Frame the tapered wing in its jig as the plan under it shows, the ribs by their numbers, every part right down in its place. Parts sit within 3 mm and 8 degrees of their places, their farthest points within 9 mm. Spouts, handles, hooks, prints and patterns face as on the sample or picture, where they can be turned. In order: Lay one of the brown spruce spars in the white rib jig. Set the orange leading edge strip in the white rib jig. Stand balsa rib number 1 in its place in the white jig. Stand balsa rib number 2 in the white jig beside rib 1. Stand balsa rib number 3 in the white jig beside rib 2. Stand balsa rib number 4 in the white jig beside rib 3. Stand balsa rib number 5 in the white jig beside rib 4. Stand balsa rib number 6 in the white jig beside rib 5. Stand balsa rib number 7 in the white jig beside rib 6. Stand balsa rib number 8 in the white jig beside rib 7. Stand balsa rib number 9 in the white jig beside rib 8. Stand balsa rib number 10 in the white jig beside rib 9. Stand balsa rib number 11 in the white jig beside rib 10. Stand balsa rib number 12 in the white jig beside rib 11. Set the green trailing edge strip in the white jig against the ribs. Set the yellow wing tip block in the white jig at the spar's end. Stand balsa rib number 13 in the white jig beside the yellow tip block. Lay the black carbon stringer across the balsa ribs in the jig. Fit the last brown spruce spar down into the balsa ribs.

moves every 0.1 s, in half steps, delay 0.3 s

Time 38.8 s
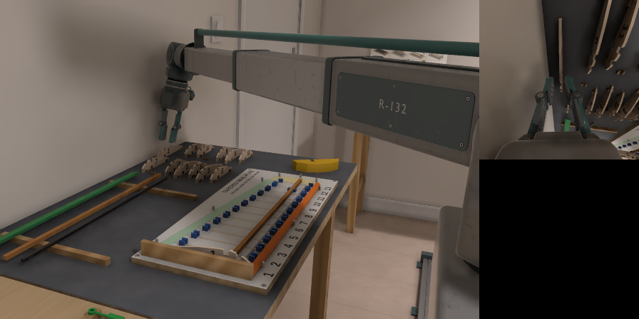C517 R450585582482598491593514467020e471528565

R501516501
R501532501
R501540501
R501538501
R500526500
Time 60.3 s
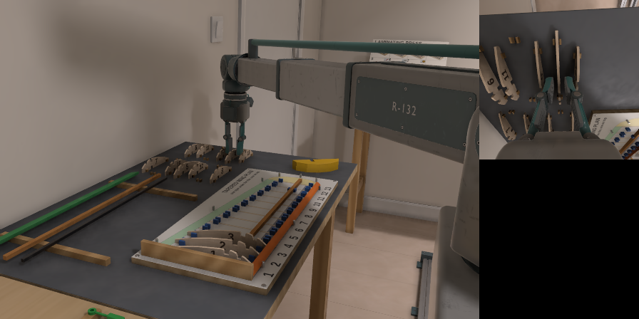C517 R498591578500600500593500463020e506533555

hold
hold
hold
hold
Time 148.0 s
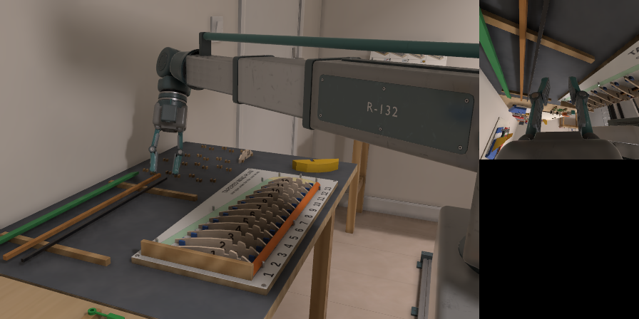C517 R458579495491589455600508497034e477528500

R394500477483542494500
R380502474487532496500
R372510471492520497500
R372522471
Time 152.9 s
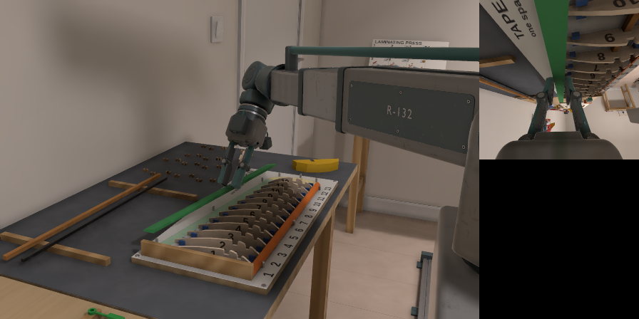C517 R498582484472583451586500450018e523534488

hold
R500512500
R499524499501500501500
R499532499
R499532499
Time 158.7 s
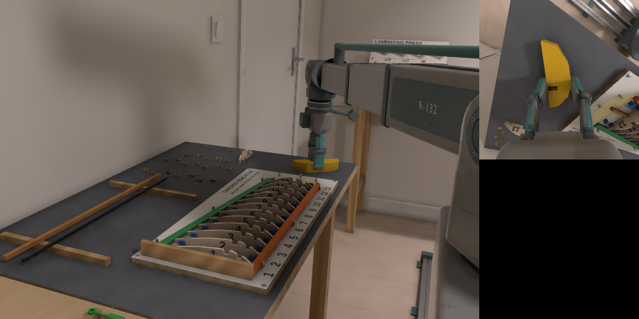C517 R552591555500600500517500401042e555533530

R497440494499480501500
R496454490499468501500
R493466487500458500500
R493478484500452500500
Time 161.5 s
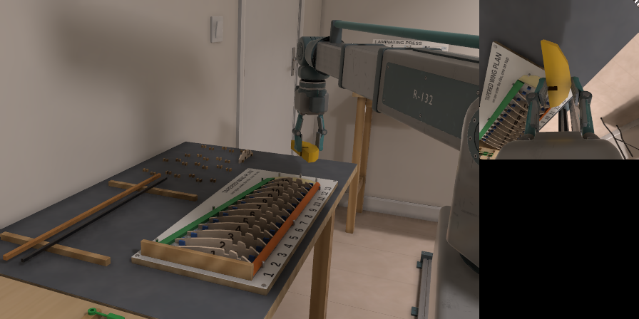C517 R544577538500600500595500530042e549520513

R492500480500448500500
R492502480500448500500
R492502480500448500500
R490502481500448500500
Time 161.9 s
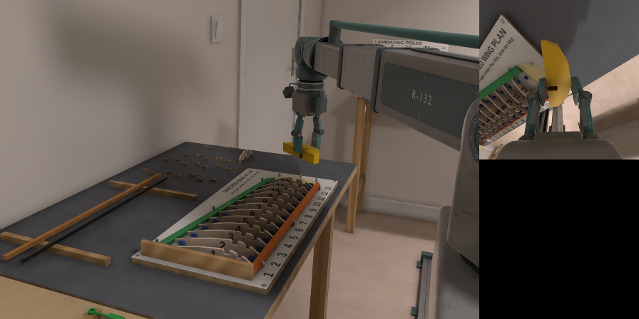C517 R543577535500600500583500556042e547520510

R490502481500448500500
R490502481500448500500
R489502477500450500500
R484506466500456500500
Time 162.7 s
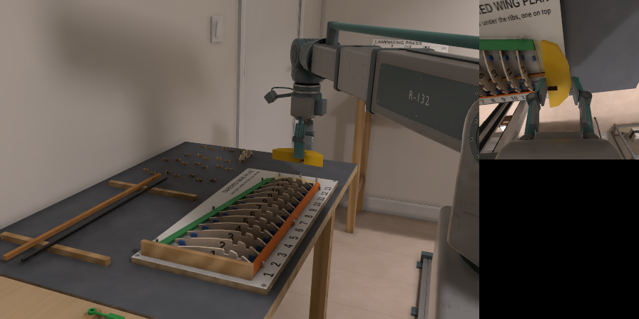C517 R539578527500600500542500591042e544522503

R497520497
hold
hold
hold
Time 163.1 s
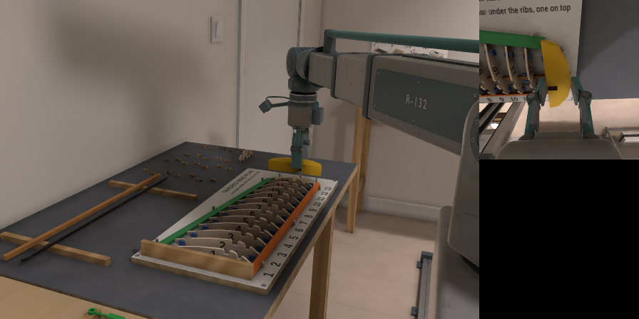C517 R538583524500600500537500593042e543526500

R500506500
R500514500499498499500
R500518500
R500518500
R500516500501500499500
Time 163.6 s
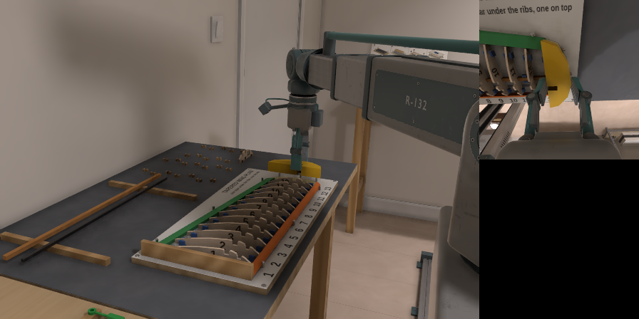C517 R538584524500600500537500593042e543526500

R500514500
R500514500501500501500
R500514500500500503500
R501516501
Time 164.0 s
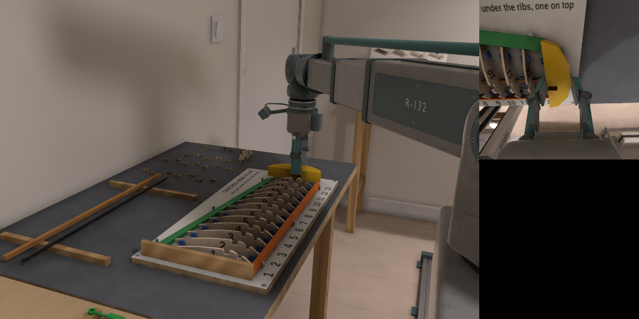C517 R538586524501600500537499593042e543529500

R501516501
hold
hold
R500506500
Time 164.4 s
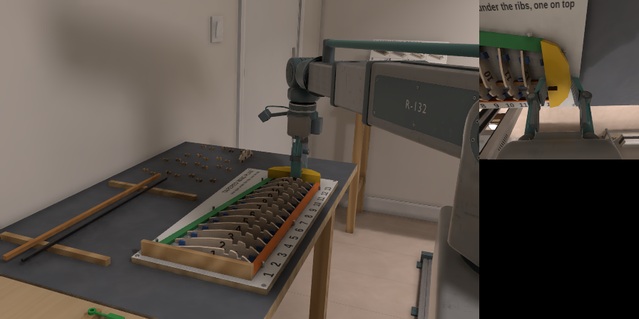C517 R538588524500600500537500593042e543530500

hold
hold
R500506500500500500510
hold
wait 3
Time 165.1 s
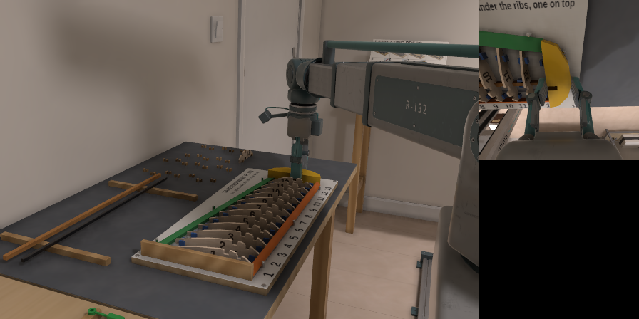C517 R538589524500600500537500593044e543531500

hold
R500488500
R500468500
R494452511500508500468
R483448528500520500500
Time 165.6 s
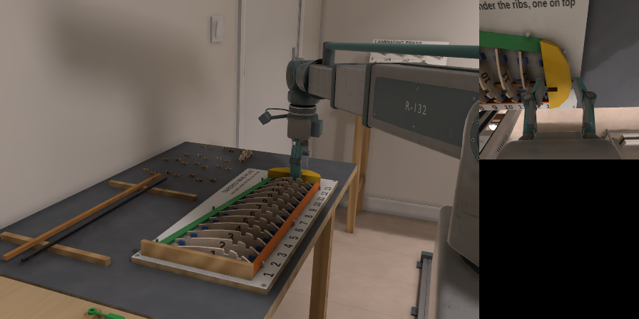C517 R538589524500600500537500593052e543531500

R472458543500534500500
R468472550500542500500
R467484552500548500500
R469492552500550500500
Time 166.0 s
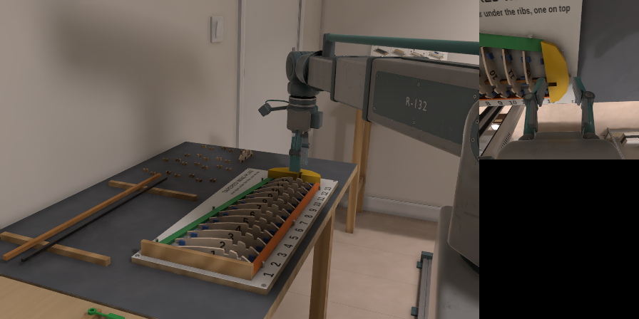C517 R536582527500600500542500591038e542525503

R469496552500550500500
R469498552500550500500
R468498550500550500500
R468500550500552500500
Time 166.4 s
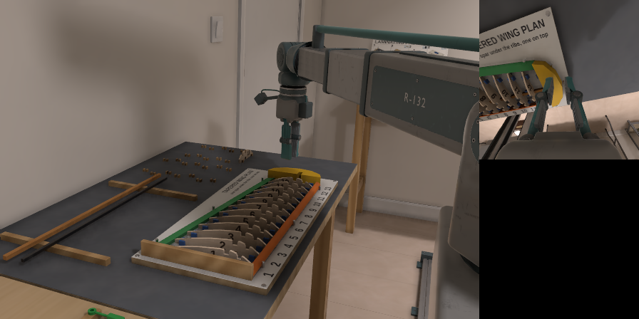C517 R531580535500600500564500577020e537523512

R468500550500552500500
R468500550500552500500
R468500550500550500500
R468500550501550501500
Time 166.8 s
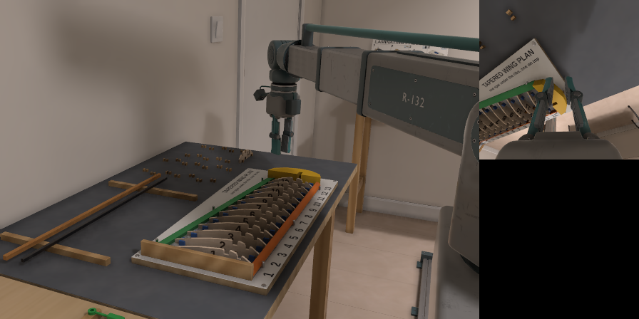C517 R526579543500600500582500557020e532523520

R469500549501550501500
R471500550500550500500
R471500550500550500500
R469500552500552500500
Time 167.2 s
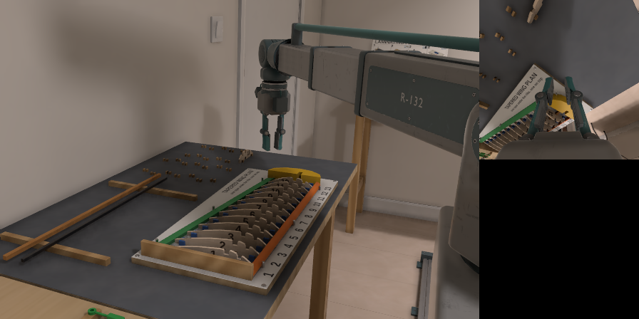C517 R521579551500600500595500532020e528523528

R468500550500552500500
R468500550500552500500
R468502550500550500500
R468502550500550500500
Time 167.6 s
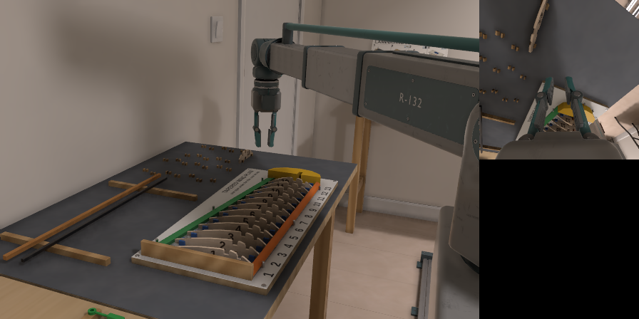C517 R517579559500600500600500504020e523523536

R464506557500546500500
R456514570500538500500
R458526566500526500500
R471538548
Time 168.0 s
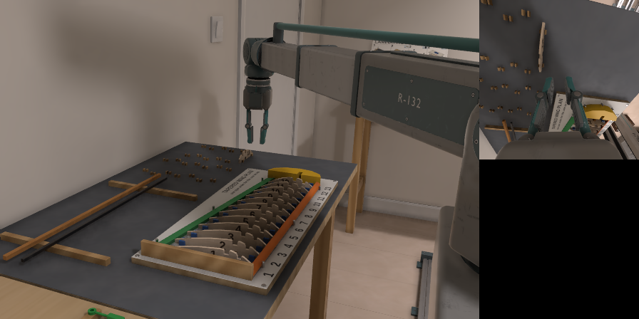C517 R512579567500600500597500477020e518523544

R485536522
R496524507
hold
R500504500
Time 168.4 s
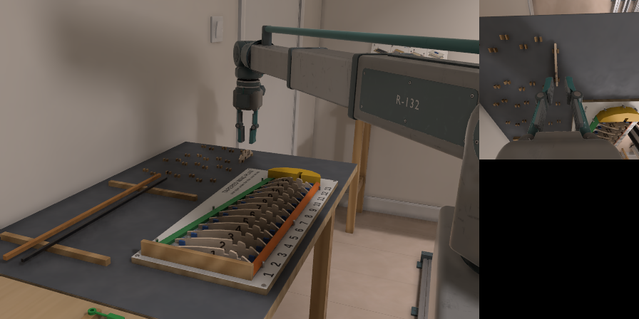C517 R506584576500600499593500463020e513527553

hold
hold
hold
R500510500
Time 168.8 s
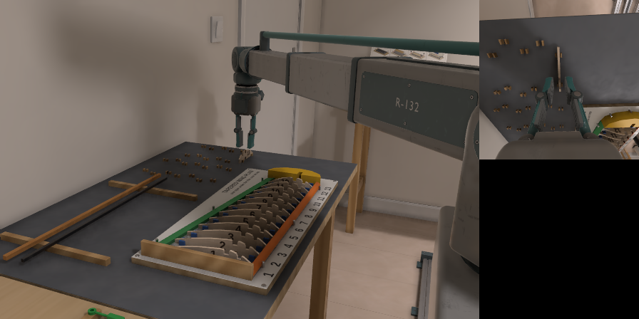C517 R505586576500600500593500463020e513528553

R500520500
R500526500
R500524500
R500516500
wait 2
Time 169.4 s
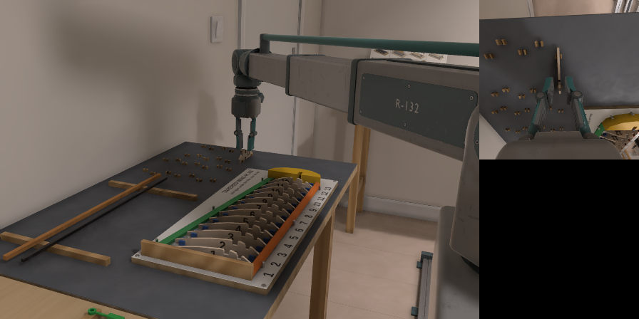C517 R505589576500600500593500463020e513531553

R500500500501502501480
hold
hold
R500500500500500500500
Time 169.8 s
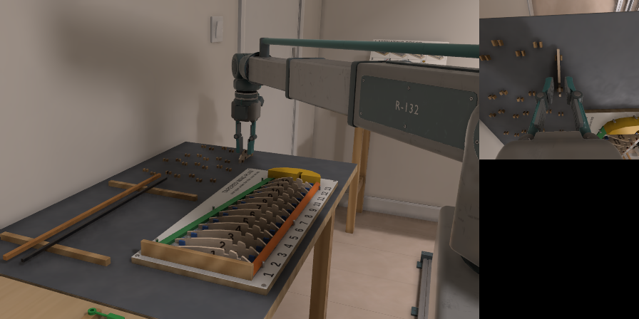C517 R505590576500600500593500463020e513532553

hold
R500502500
hold
hold
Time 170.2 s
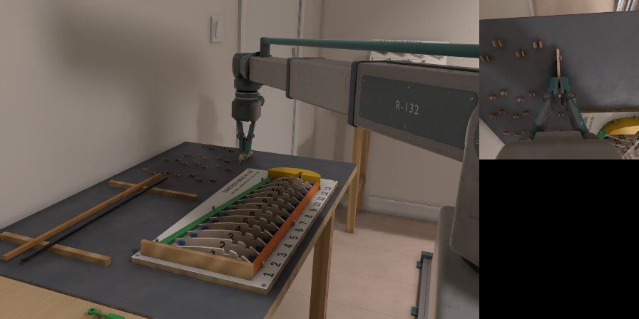C517 R505590576500600500593500462003e513532552

R500498500
R500478500
R501454499500498500500
R506430489500490500500
R513418476500480500500
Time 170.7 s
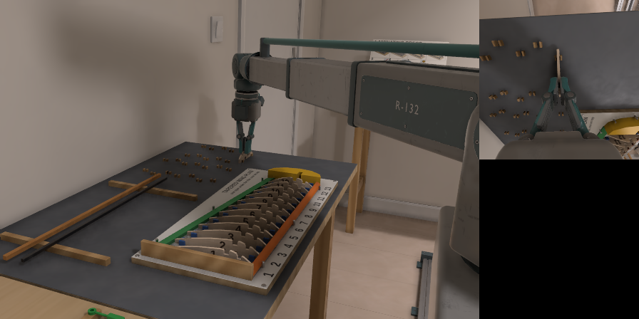C517 R505589576500600500593500462003e513532552

R520428464500468500500
R526448452500460500500
R528470445500452500500
R531482443500450500500
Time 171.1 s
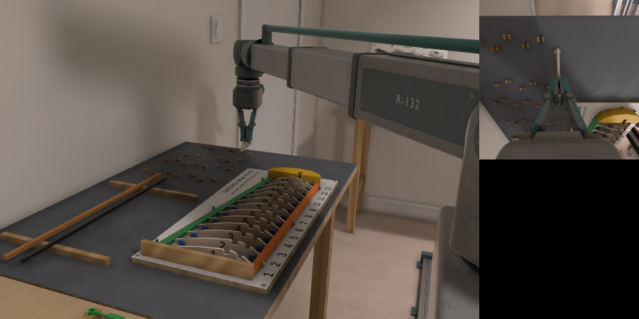C517 R507578573500600500596500471003e515521550

R529490441499448499500
R531494440499448499500
R531498440499448499500
R531500440500448500500
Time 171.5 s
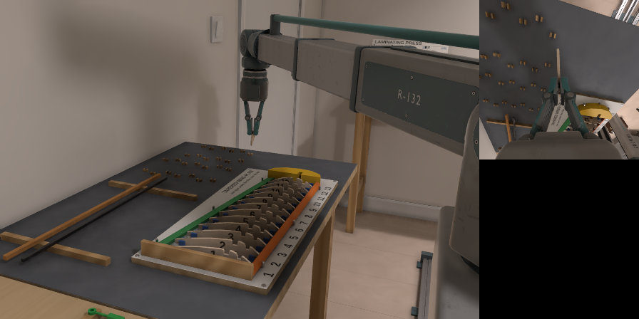C517 R512574565499600500600501496003e519518541

R532500441500448500500
R532500441500448500500
R532500441500448500500
R531500440500448500500
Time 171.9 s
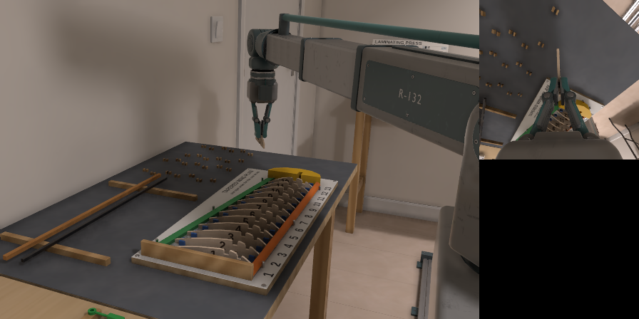C517 R516574555500600500597500525003e524518531

R531500440500448500500
R531500440500450500500
R532500441499450499500
R532500441499448499500
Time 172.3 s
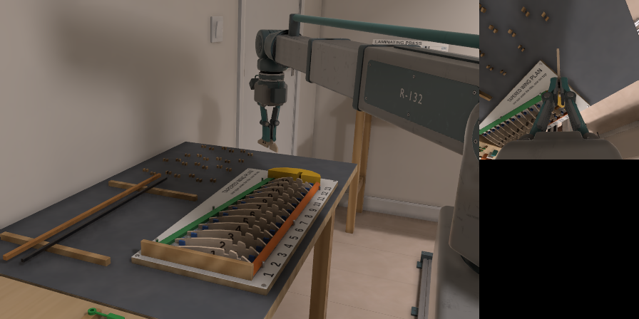C517 R521574546500600500586500551003e529518522

R532500441499448499500
R534500440500448500500
R532500438500448500500
R534502437500450500500
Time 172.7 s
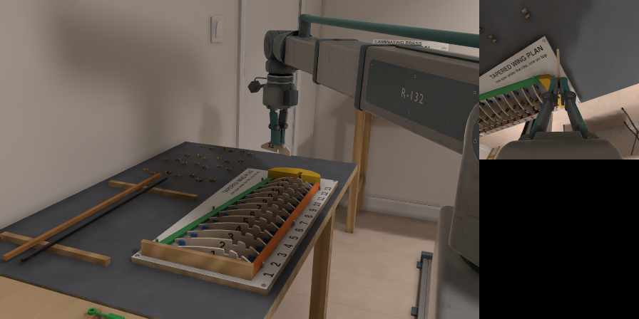C517 R526574536500600500568500573003e533518513

R538508424500456500500
R542518417500466500500
R535530433
R520538461500490500500
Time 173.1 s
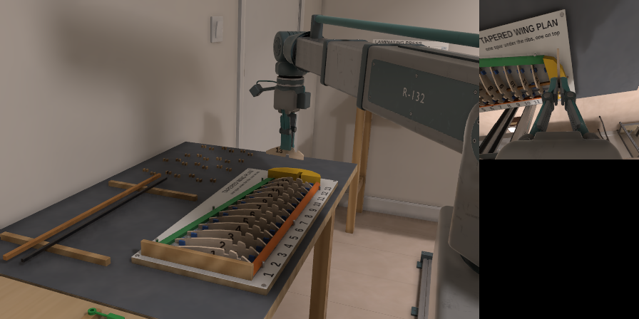C517 R532574526500600500546500589003e538518502

R509532486
hold
hold
hold
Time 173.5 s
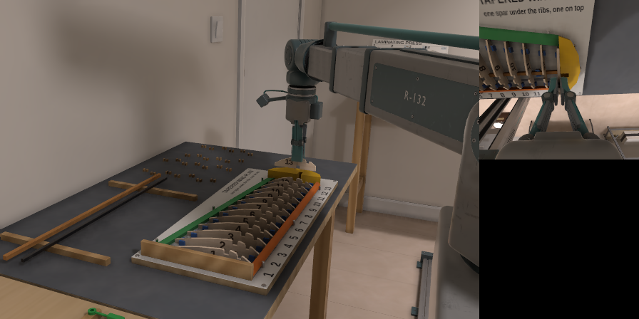C517 R536579518500600500538500593003e542522494

hold
R500510500499500501500
R500520500
R501526501
R501526501497498500500
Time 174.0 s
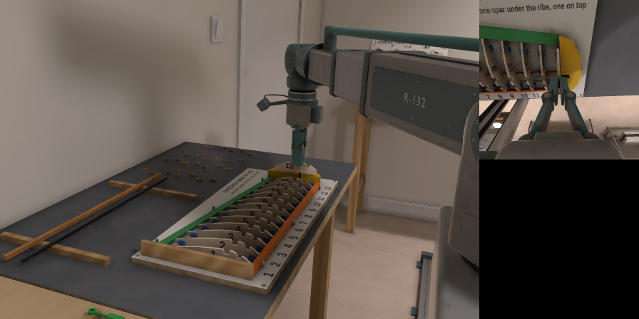C517 R536580518500600500538500593003e542523494

R503520500
R503514500
R503512500500500500500
R503510500
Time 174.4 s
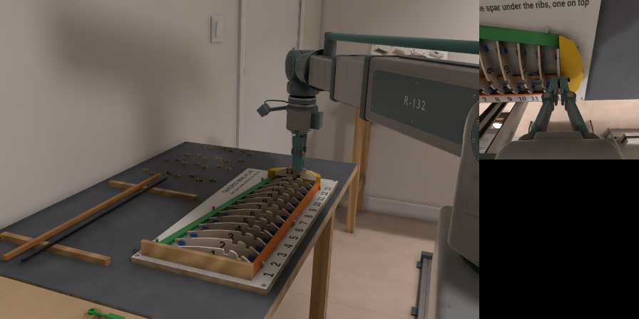C517 R536584518500600499537501593003e543527495

R500512500
R500512500
hold
hold
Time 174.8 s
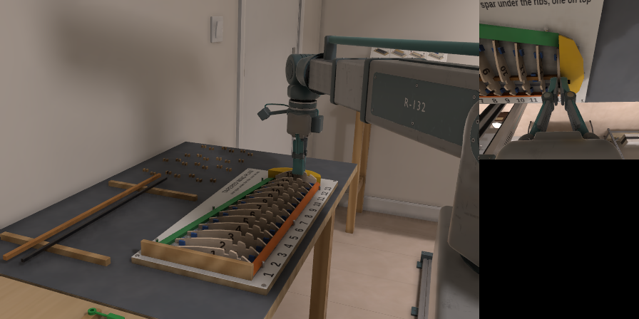C517 R537586518500600499537501593003e543528495

hold
R500508500500500500510
R500508500500500500504
R500502500
R500494500
R501486501501500499500
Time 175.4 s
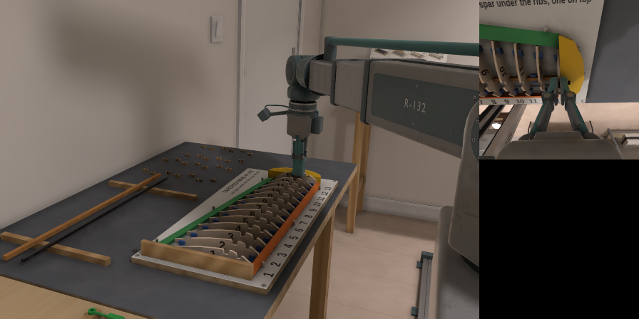C517 R537586518500600499537501593004e543528495

R500482500
R501484499
R500490500
hold
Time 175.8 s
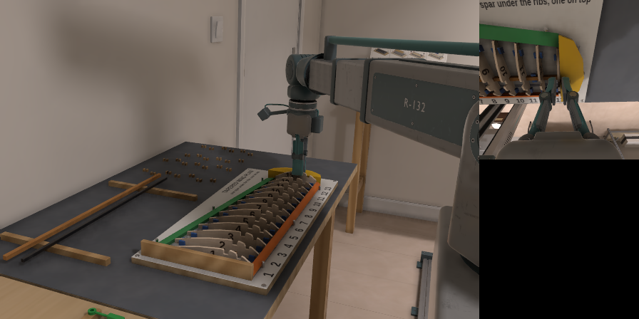C517 R537585518500600500537500593010e543527494

hold
R500500500500500500490
hold
R500500500
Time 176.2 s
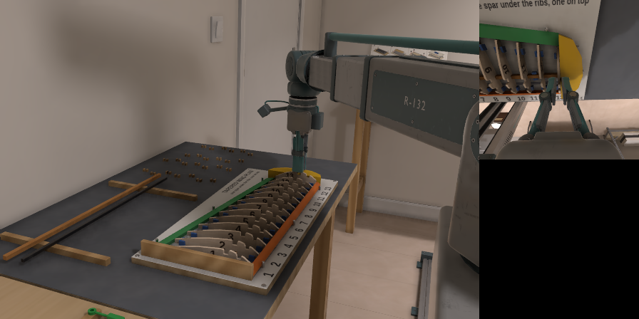C517 R537583518500600500537500593010e543526494

hold
hold
hold
R500502500
R500508500
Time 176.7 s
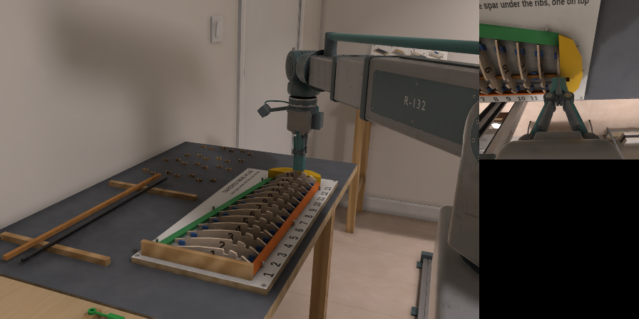C517 R537583518500600500537500593000e543526494

R500514500
R500518500
R500516500
hold
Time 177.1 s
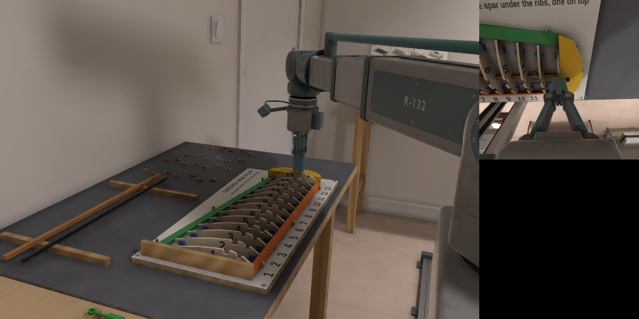C517 R537584518500600500537500593000e543527494

hold
hold
R492488497500502500510
R479470490500504500508
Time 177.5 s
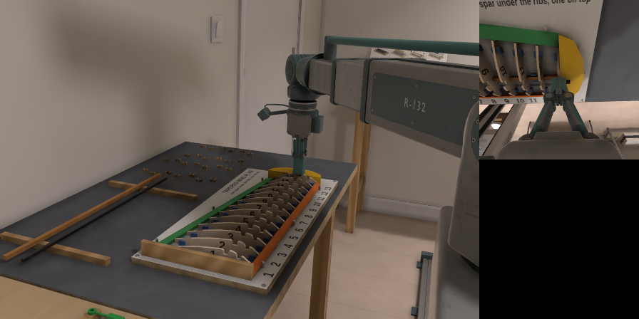C517 R537585518500600500537500593000e543528494

R450462474500514500500
R423464461500526500500
R403476452500538500500
R398488449500546500500
R398496449500550500500
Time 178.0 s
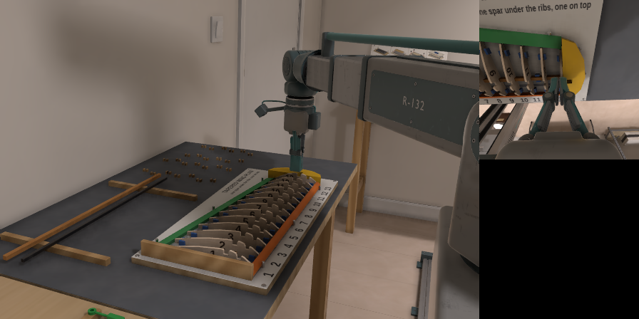C517 R533582516500600500541500591011e538524491

R399498450500552500500
R399500450499552501500
R399500450499552501500
R399500450500552503500
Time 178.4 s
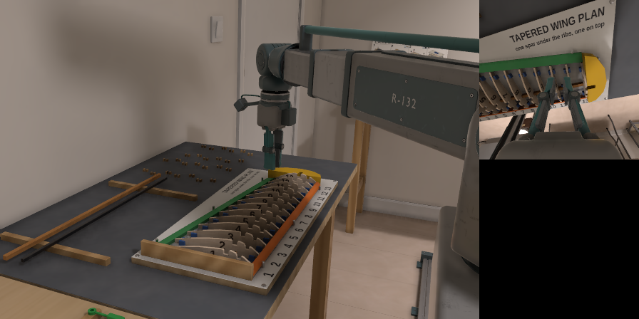C517 R517579508501600500562500579014e524523484

R399500450501552501500
R399500450500552500500
R398500449500552500500
R398500449499552501500
